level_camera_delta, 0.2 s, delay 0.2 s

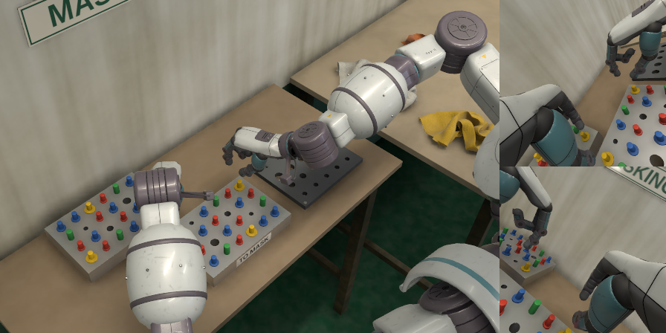R -16 1081 1043, -34 92 22, -77 -40 49, 11, tips 21 36 153, 23 80 155, 9 55 93. L -165 1069 904, -2 99 11, 15 11 -98, 26, tips 21 -26 153, 22 -90 155, 9 -54 93. Base. Camera 2031, 1 72 69, 100 -1 0

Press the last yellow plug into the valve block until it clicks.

R500500499500500500501t500500500i500500500m500500500 L485456442496500499504t500503500i499497500m500500500 B500500500
